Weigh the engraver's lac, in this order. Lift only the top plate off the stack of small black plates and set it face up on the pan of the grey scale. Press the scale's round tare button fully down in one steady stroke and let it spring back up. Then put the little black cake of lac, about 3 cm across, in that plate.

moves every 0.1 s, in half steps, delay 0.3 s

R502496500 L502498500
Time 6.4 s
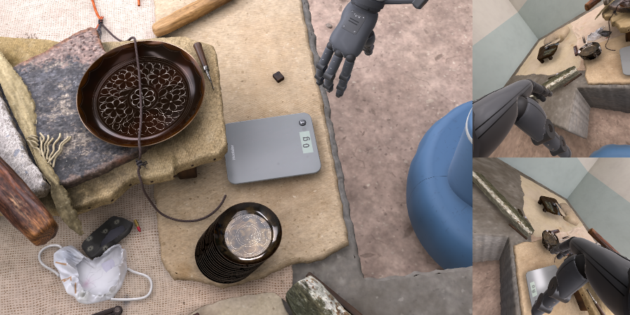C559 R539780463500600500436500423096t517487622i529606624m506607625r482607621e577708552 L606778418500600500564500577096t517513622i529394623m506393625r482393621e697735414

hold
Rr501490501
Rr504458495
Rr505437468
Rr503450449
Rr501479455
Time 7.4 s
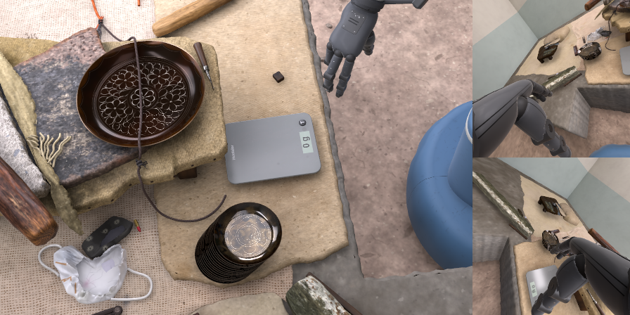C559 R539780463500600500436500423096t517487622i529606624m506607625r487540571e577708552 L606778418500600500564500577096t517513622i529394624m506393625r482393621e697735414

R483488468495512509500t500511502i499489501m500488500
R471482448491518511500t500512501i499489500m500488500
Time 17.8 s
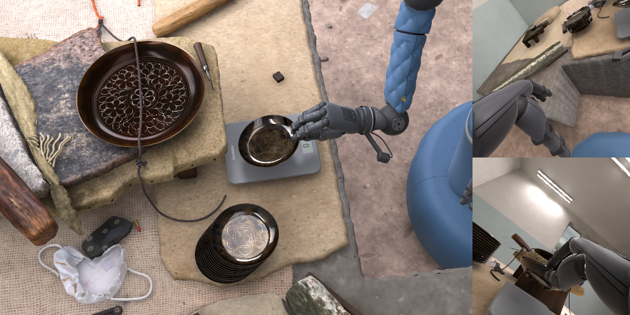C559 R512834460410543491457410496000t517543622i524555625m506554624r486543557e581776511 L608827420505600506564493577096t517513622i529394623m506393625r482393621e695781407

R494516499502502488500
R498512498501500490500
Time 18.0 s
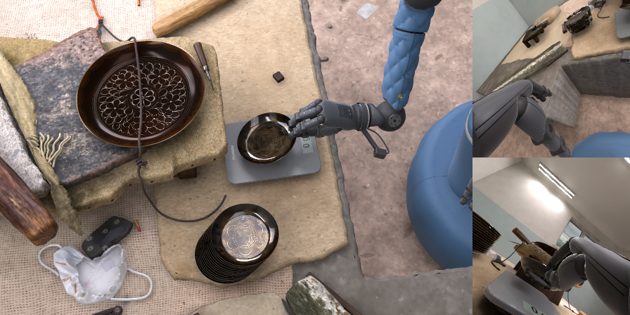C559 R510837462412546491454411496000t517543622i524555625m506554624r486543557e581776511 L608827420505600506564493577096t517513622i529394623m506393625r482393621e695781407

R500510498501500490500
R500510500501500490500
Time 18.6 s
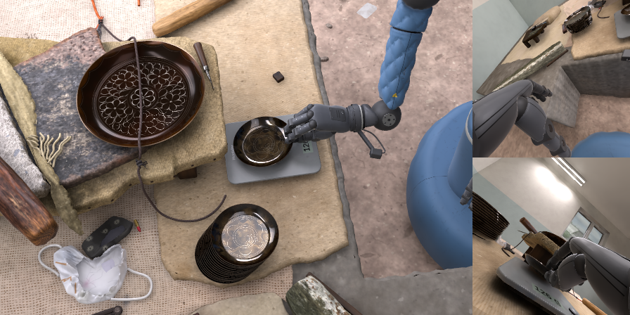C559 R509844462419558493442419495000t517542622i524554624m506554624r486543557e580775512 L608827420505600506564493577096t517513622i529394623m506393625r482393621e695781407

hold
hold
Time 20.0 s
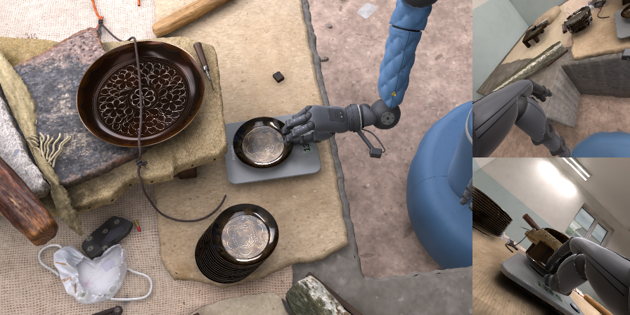C559 R508845462421561493439421495008t517536622i525560624m506560624r487542561e580775512 L608827420505600506564493577096t517513622i529394623m506393625r482393621e695781407

R502494500t500493502
R510494501
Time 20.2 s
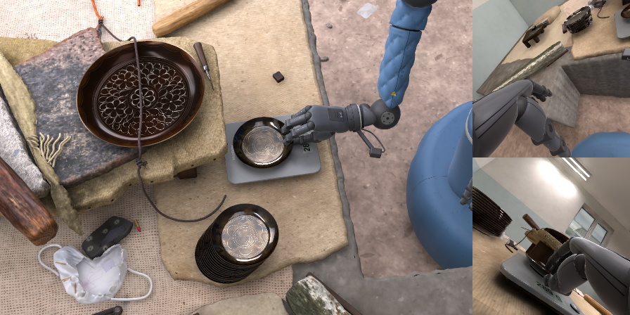C559 R508845462421561493439421495009t517535623i525561625m506561624r487541564e580775512 L608827420505600506564493577096t517513622i529394623m506393625r482393621e695781407

R519488505501500496500t500494501
R528476510502500486500
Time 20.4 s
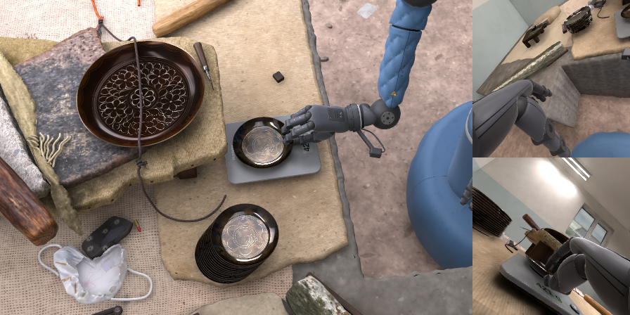C559 R508845462421561493439421495010t517534623i525561624m506561624r487541565e580775512 L608827420505600506564493577096t517513622i529394623m506393625r482393621e695781407

R521470519501500478500t500497500
R506472525502500471500t500502499
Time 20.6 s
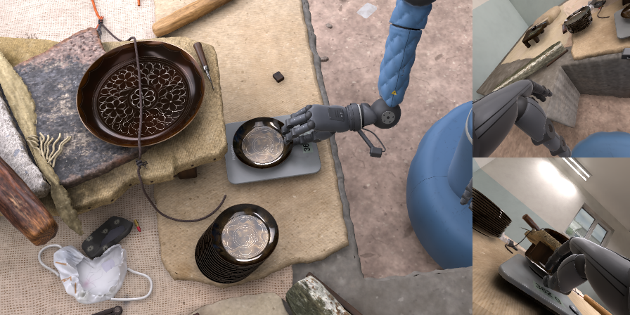C559 R509844462421561493439421495012t517533624i525561624m506561624r487540567e580775513 L608827420505600506564493577096t517513622i529394623m506393625r482393621e695781407

R494474529504500469500t500504499
R490476532504500469500
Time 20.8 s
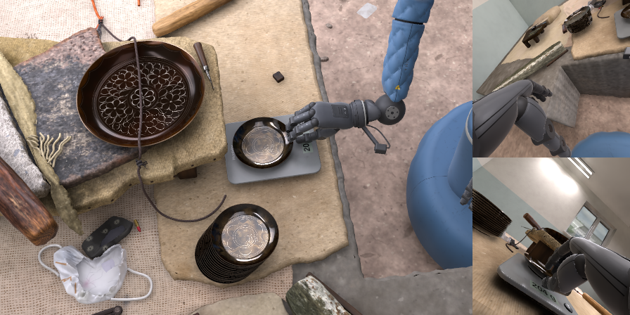C559 R513842464426567494433426494016t517528625i525561624m506561624r487540567e582772522 L608827420505600506564493577096t517513622i529394623m506393625r482393621e695781407

R489476534504500469500
R489476534502498469500
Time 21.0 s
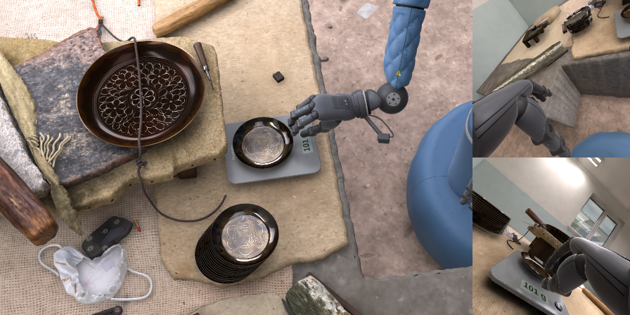C559 R513840466432574494427432494016t517529624i525561624m506561624r487540567e582770526 L608827420505600506564493577096t517513622i529394623m506393625r482393621e695781407

R492480529502498473500
R495484521501500482500
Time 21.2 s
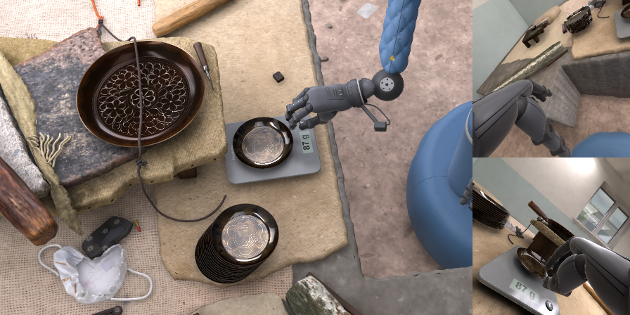C559 R512838470442581495419442493013t517531624i525561624m506561624r487540567e580765533 L608827420505600506564493577096t517513622i529394623m506393625r482393621e695781407

R498488512501502490500
R499494506501500496500
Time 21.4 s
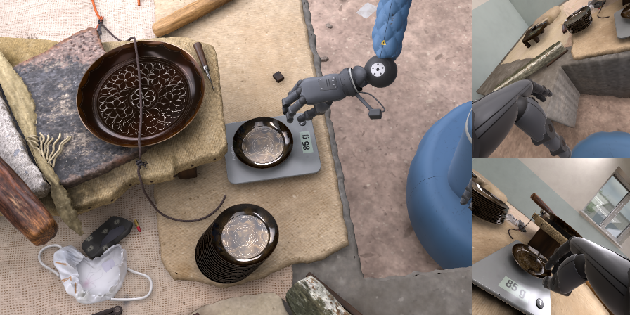C559 R511835475454589496412454492013t517532624i525561624m506561624r487540567e575758540 L608827420505600506564493577096t517513622i529394623m506393625r482393621e695781407

hold
R502498500500500500500
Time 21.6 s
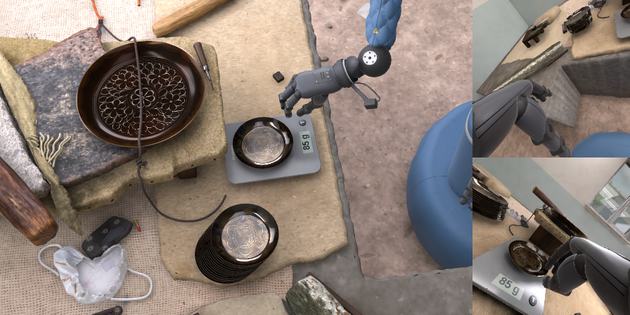C559 R511834476460592496409460491013t517532624i525561624m506561624r487540567e574755542 L607827420505600506564493577096t517513622i529394623m506393625r482393621e695781407

hold
R496500499t500494500i501506500m500507500
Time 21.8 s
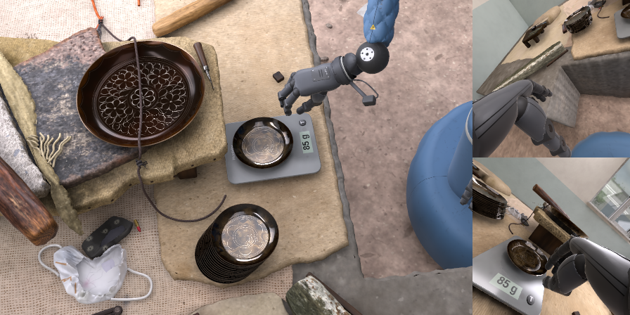C559 R511834477461592496408461491013t517532624i525561624m506561624r487540567e573755542 L608827420505600506564493577096t517513622i529394623m506393625r482393621e695781407

R488506500500502500500t500489500i501512500m500512500
R484510498t500484500i502516500m500516500
R482510499t500483500i502517500m500517500
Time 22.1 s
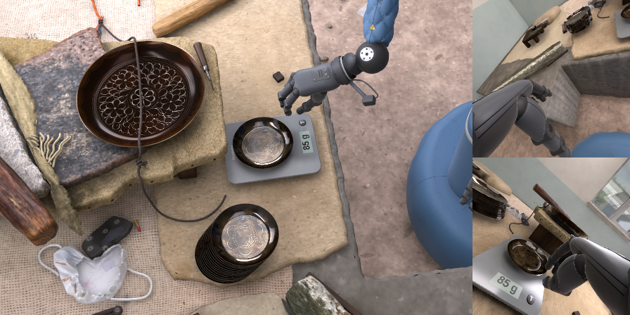C559 R511834477461592496408461491013t517532624i525561624m506561624r487540567e573755542 L608827420505600506564493577096t517513622i529394623m506393625r482393621e695781407

R486514500t500485500i501515500m500515500
R494518499t500490500
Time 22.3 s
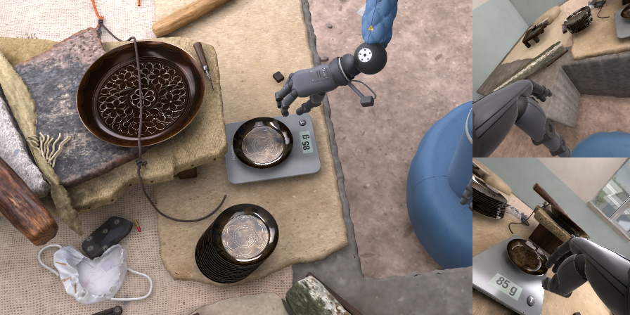C559 R509835477461592496408461492024t517527624i525567624m506568624r487540567e573756541 L608827420505600506564493577096t517513622i529394623m506393625r482393621e695781407

R500520500
R502518500
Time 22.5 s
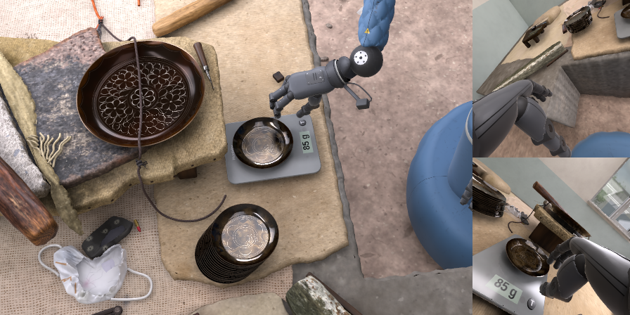C559 R507837476461592497408461492051t517513624i527581625m506581624r487540567e572757539 L608827420505600506564493577096t517513622i529394623m506393625r482393621e695781407

R502516500
R502516500
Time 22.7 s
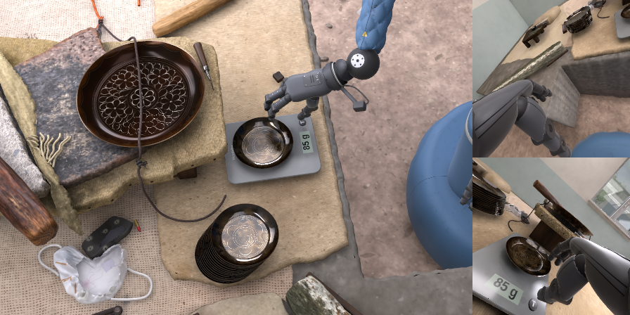C559 R506839476461592497408461492062t517508624i527586625m506586624r487540567e572758538 L608827420505600506564493577096t517513622i529394623m506393625r482393621e695781407

R502514502
hold
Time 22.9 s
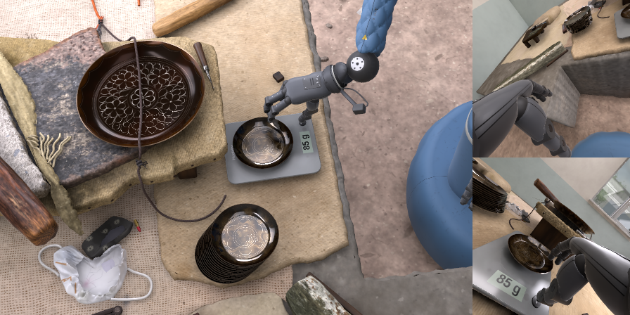C559 R506842476461592497408461492065t517506624i527587624m506588624r487540567e573760537 L608827420505600506564493577096t517513622i529394623m506393625r482393621e695781407

R501506504t502498500
R501494504
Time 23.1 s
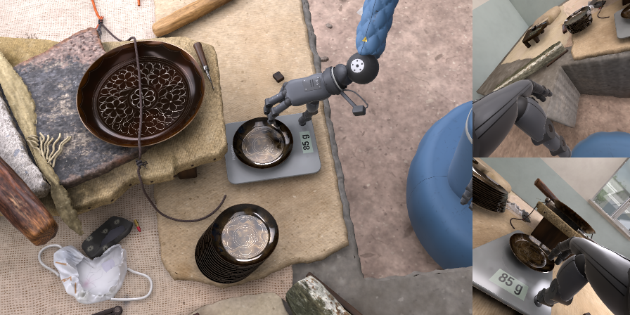C559 R506842476461592496408461492064t516507624i527587624m506588624r487540567e573760536 L608827420505600506564493577096t517513622i529394623m506393625r482393621e695781407

R500476502t502497500
R500460502t501497500e490482516 L502496500500500500500
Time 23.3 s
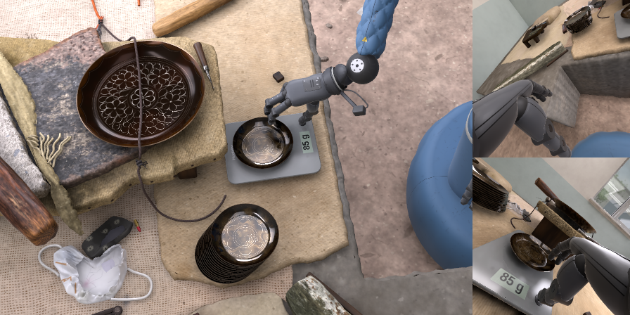C559 R506842476462593496408462492063t515508623i527587624m506588624r487540567e573760536 L608827420505600506564493577096t517513622i529394623m506393625r482393621e695781407

R500462512500496500500t500499500
R498478529503490494500
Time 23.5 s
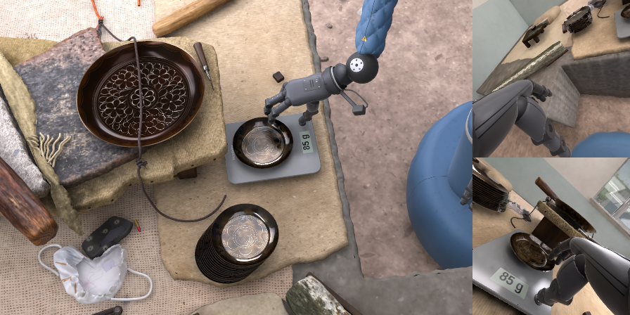C559 R506842476463593497408463492063t517508623i527587624m506588624r487540567e573760537 L608828420505600506564493577096t517513622i529394623m506393625r482393621e695781407

R494490547504486487500t499501500
R492494560506480483500
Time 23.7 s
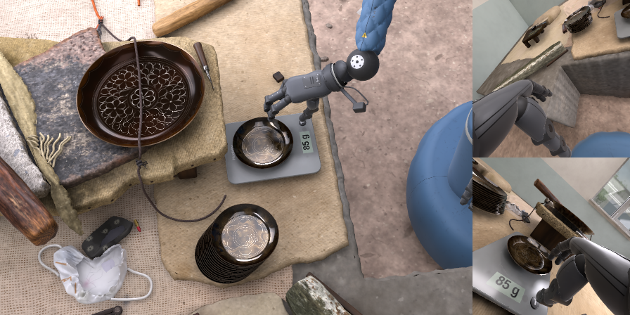C559 R506838476462592497408462492065t517506623i527587624m506588624r487540567e572758539 L607827420505600506564493577096t517513622i529394623m506393625r482393621e695781407

R493494568505478481500
R493496570505478481500e451420527
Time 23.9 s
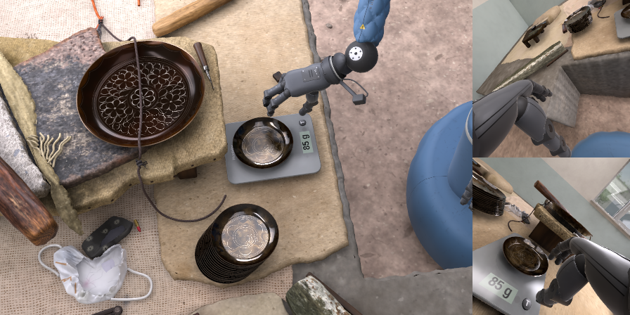C559 R506836479464593496407464488066t517505623i527587624m506588624r487540567e570753542 L608827420505600506564492577096t517513622i529394623m506393625r482393621e695781407

R491498570507476481500e454428516
R491500570507476479500e463438511
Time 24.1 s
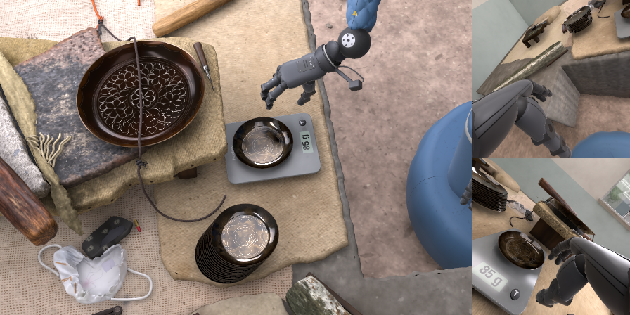C559 R505836486471596496406470481065t517506623i527587624m506588624r487540567e566746547 L608827420505600506564492577096t517513622i529394623m506393625r482393621e695781407

R493504570507478479500e475452508
R493506564506480483500e486470504
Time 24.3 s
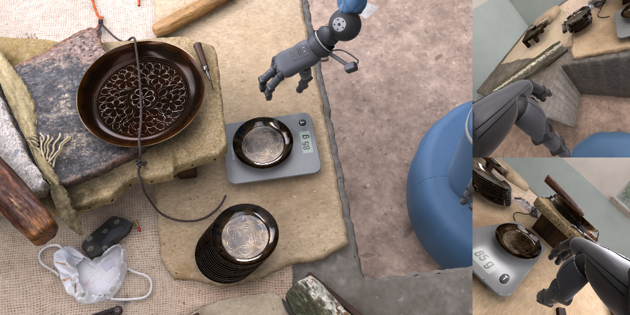C559 R505836495480598496407480470065t517506623i527587624m506588624r487540567e558733551 L608827420505600506564492577096t517513622i529394623m506393625r482393621e695781407

R493504553504482485500e499486504
R498504541505486489500e507496505
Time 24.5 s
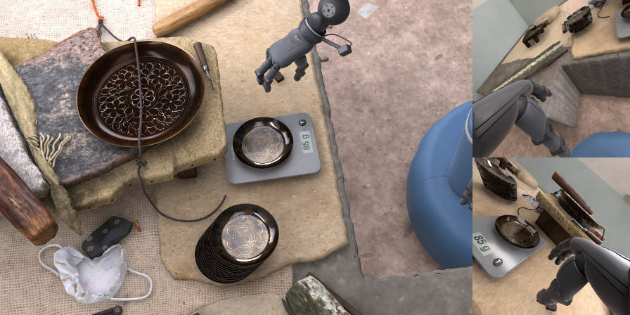C559 R504836501487599496408486463065t517506623i527587624m506588624r487540567e557730552 L608827420505600506564492577096t517513622i529394623m506393625r482393621e695781407

R501502524503492494500
R501498510
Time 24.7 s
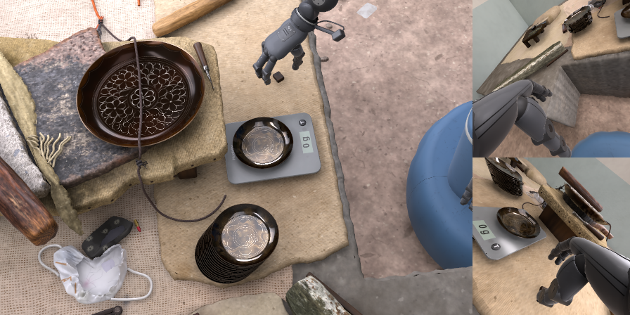C559 R503838510495600498411495454065t517506623i527587624m506588624r487540567e556726553 L608827420505600506564493577096t517513622i529394623m506393625r482393621e695781407

R500496502
hold
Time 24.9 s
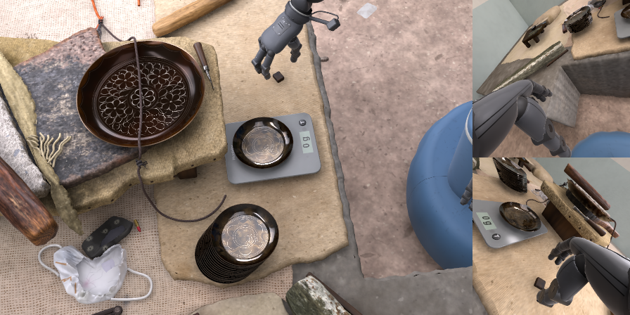C559 R503838514499600499414499450065t517506623i527587624m506588624r487540567e557726553 L608827420505600506564492577096t517513622i529394623m506393625r482393621e695781407

hold
hold
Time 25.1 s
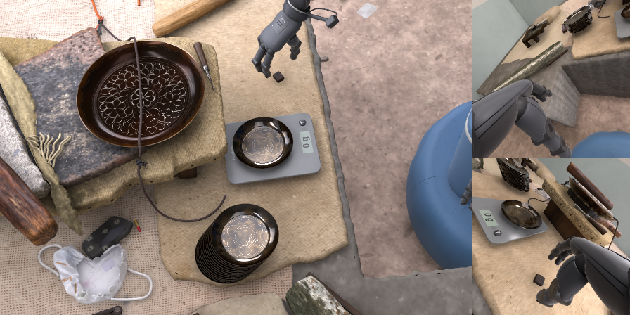C559 R503838514500600499414500449065t517506623i527587624m506588624r487540567e557726553 L608827420505600506564492577096t517513622i529394623m506393625r482393621e695781407

hold
R502496498
hold
R500496498
hold
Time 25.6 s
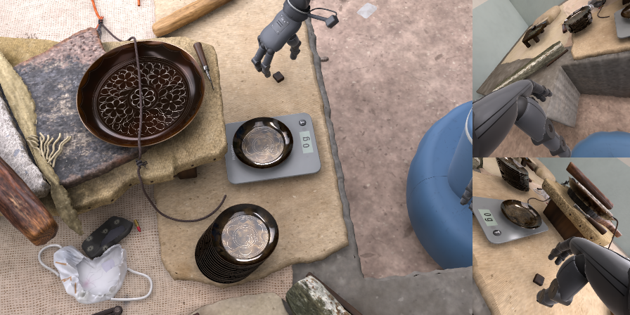C559 R503838514500600500414500449065t517506623i527587624m506588624r487540567e557726553 L608827420505600506564492577096t517513622i529394623m506393625r482393621e695781407

hold
R500520502500498500500t500503500i500497500m500497500
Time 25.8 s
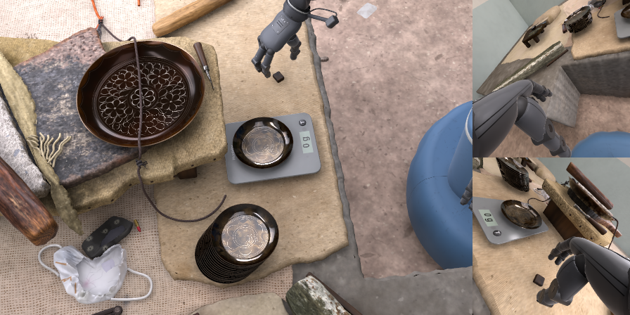C559 R503838514500600500414500449065t517506623i527587624m506588624r487540567e556726553 L608827420505600506564492577096t517513622i529394623m506393625r482393621e695781407

R498542502502494500500t500505500i499494500m500495500
R500542500t500505500m500495500
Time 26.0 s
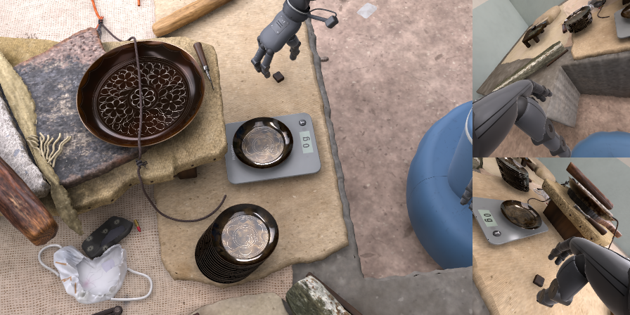C559 R503838514500600500414500449065t517506623i527587624m506588624r487540567e556726553 L608827420505600506564492577096t517513622i529394623m506393625r482393621e695781407

R500532500500498500500t500505500i499495500m500495500
R502528500t500504500i500495500m500495500
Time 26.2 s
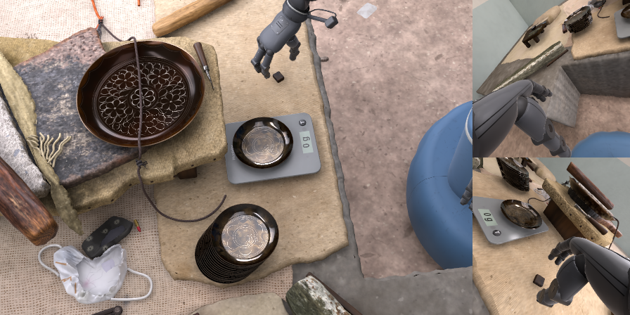C559 R503842514500600500414500448062t517507623i527586624m506586624r487540567e558732552 L608827420505600506564492577096t517513622i529394623m506393625r482393621e695781407

R502524500t500504500i500495500m500495500
R502512500t500504500i500495500m500495500
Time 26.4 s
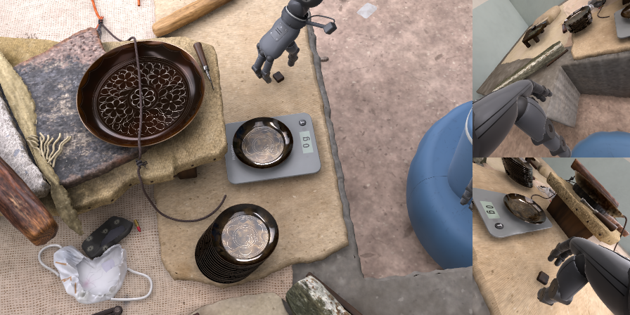C559 R502845514500600500415500447056t517510623i527582624m506583624r487540567e559734551 L608827420505600506564492577096t517513622i529394623m506393625r482393621e695781407

Rt500504500i500495500m500495500
Rt500504500i500496500m500496500
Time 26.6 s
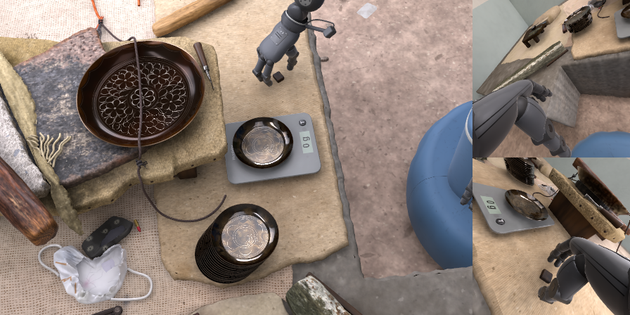C559 R502850514500600500415500447049t517513623i526579625m506579624r487540567e562740549 L608827420505600506564492577096t517513622i529394623m506393625r482393621e695781407

Rt500504500i500495500m500496500
Rt500505500i500495500m500496500
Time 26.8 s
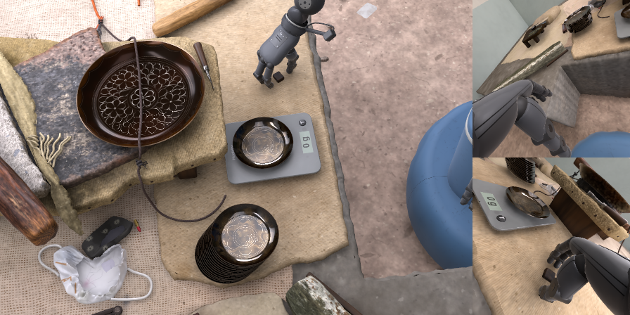C559 R502851514500600500415500447045t517514624i526576625m506576624r487540567e562741549 L608827420505600506564492577096t517513622i529394623m506393625r482393621e695781407

Ri500495500m500496500
Rt500505500i500495500m500496500
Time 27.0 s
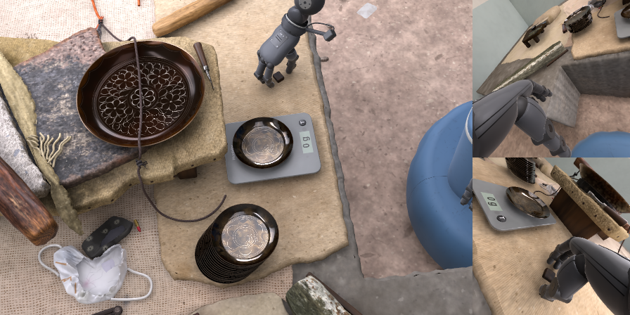C559 R502851514500600500415500447042t517516624i526575625m506574624r487540567e562741549 L608827420505600506564492577096t517513622i529394623m506393625r482393621e695781407

Rt500505500i500495500m500496500
Rt500506500i500495500m500496500
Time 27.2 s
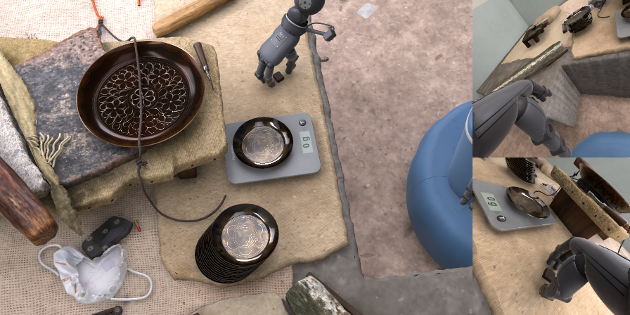C559 R502851514500600500415500447038t516517624i526572625m506572624r487540567e562741549 L608827420505600506564492577096t517513622i529394623m506393625r482393621e695781407

Rt500506500i499494500m500496500
Rt501506500i499494500m500496501
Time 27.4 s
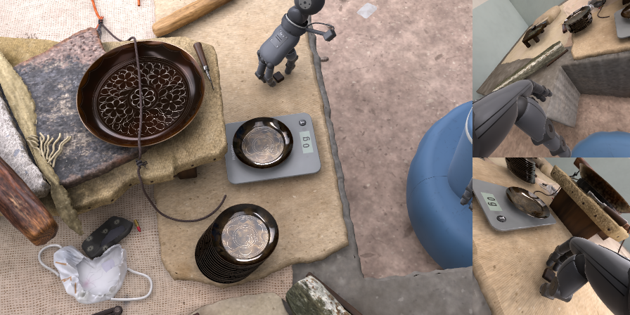C559 R502851514500600500415500447034t516519624i526570625m506569624r487540567e562741549 L608827420505600506564492577096t517513622i529394623m506393625r482393621e695781407

Rt501507500i499494500m500496501
Rt500507500i499493500m500495500
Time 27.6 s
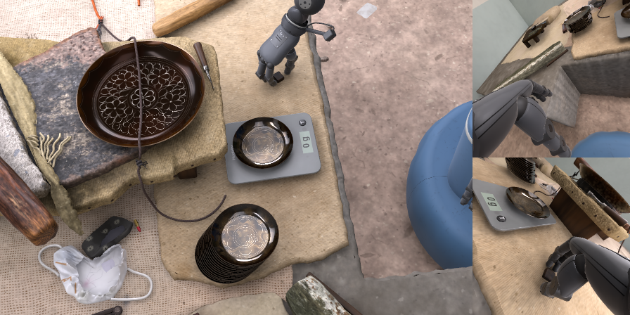C559 R502851514500600500415500447029t516521624i525566625m506566624r487540567e562741549 L608827420505600506564492577096t517513622i529394623m506393625r482393621e695781407

R502496502t500507499i499493499m500494499
R503472504t500503499i500496499m500498499
